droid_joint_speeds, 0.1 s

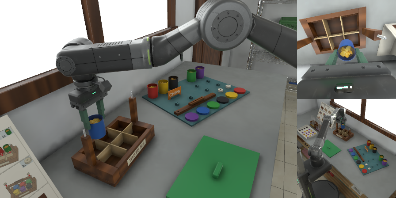R joints -30 78 16 0 87 29, 756 329 155, 0 -1 -100, -2 100 -1, 55. Torso joints 531. Base. Camera 292 687 526, 50 -72 -48, -84 -54 -5

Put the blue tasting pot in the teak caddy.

[-0.09, 0.13, -0.09, 0.00, -0.05, 0.11, 0.53, 0.000, 0.000, 0.000, 0.00]
